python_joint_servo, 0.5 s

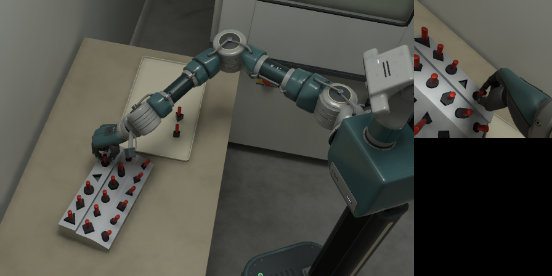R joints 86 60 -100 85 52 -56 67, 647 -369 887, 3 -3 -100, 90 -43 4, 1, tips 15 36 124, 16 60 125, 7 44 66, -10 41 59, -22 41 53. Torso joints 669. Base. Camera 803 566 2213, -28 -55 -79, -94 34 10
arm.servo_j([1.504, 1.040, -1.741, 1.491, 0.905, -0.984, 1.166])
arm.gripper.move(0.001)
arm.move_thumb(0.015, 0.036, 0.124)
arm.move_index(0.016, 0.060, 0.125)
arm.move_middle(0.007, 0.044, 0.066)
arm.move_ring(-0.010, 0.041, 0.059)
arm.move_little(-0.022, 0.041, 0.053)
torso.move(0.669)
base.move(0.000, 0.000, 0.000)

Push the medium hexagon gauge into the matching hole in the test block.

arm.servo_j([1.517, 1.046, -1.733, 1.500, 0.915, -1.001, 1.155])
arm.gripper.move(0.011)
arm.move_thumb(0.015, 0.028, 0.124)
arm.move_index(0.015, 0.066, 0.126)
arm.move_middle(0.007, 0.043, 0.069)
arm.move_ring(-0.010, 0.041, 0.062)
arm.move_little(-0.022, 0.041, 0.056)
